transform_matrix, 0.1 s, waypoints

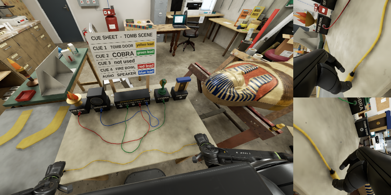R 266 -372 25, 2 -46 -89, 100 3 0, 15, tips 13 21 104, 13 59 105, 5 37 62, -9 34 55, -18 33 50. L 237 436 25, -1 47 -88, -100 -3 0, 13, tips 13 -21 105, 13 -58 106, 5 -36 62, -8 -34 55, -18 -33 50. Base. Camera 128 -11 682, 64 -10 -76, -15 -99 0
right matrix: -0.027 0.999 0.017 0.266 0.886 0.032 -0.463 -0.372 -0.463 0.003 -0.886 0.025; gripper: 0.015; thumb: 0.013 0.021 0.104; index: 0.013 0.059 0.105; middle: 0.005 0.037 0.062; ring: -0.009 0.034 0.055; little: -0.018 0.033 0.050
left matrix: 0.031 -0.999 -0.012 0.237 -0.881 -0.032 0.472 0.436 -0.473 -0.004 -0.881 0.025; gripper: 0.013; thumb: 0.013 -0.021 0.105; index: 0.013 -0.058 0.106; middle: 0.005 -0.036 0.062; ring: -0.008 -0.034 0.055; little: -0.018 -0.033 0.050
base: 0.000 0.000 0.000

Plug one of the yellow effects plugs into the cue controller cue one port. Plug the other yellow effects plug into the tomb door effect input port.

right matrix: -0.025 1.000 0.014 0.266 0.885 0.029 -0.465 -0.372 -0.465 0.001 -0.885 0.012; gripper: 0.008; thumb: 0.013 0.024 0.104; index: 0.013 0.054 0.105; middle: 0.005 0.037 0.061; ring: -0.009 0.034 0.054
left matrix: 0.024 -1.000 -0.009 0.237 -0.878 -0.025 0.478 0.436 -0.478 -0.004 -0.878 0.012; gripper: 0.005; thumb: 0.013 -0.027 0.105; index: 0.013 -0.052 0.105; middle: 0.005 -0.036 0.061; ring: -0.008 -0.033 0.055
